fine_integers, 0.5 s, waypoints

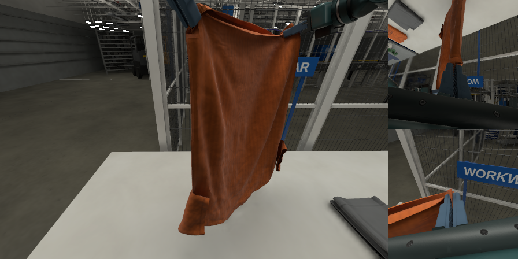R 675 -296 1502, 88 38 -28, 44 -88 18, 3. L 395 8 1500, 47 -48 -74, 74 67 3, 3. Base. Head 0 28. Camera 121 0 1456, 88 0 -47, 0 -100 0
67496,-29576,150218,-23087,-7169,-17950,273,39456,765,150016,9938,22187,-3502,328,0,0,0,10,4883

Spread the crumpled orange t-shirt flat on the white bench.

69146,-29642,150292,-24171,-5915,-18485,92,38415,-2144,150125,8887,22596,-4328,31,4,27,0,10,4887
